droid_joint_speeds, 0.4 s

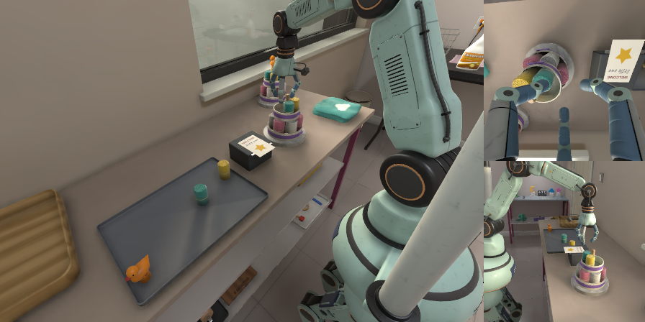R joints 21 23 85 1 67 -78, 496 -191 230, 0 -3 -100, 55 83 -2, 56, tips 0 -36 146, 31 18 146, -32 18 146. Torso joints 311. Base. Camera 9 504 595, 56 -52 -64, -71 -71 -5

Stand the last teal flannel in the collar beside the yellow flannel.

[-0.43, -0.15, 0.38, -0.10, -0.27, 1.19, 0.61, 0.000, 0.000, 0.000, 0.000, 0.000, 0.000, 0.000, 0.000, 0.000, 0.000, 0.000, 0.000, 0.000]
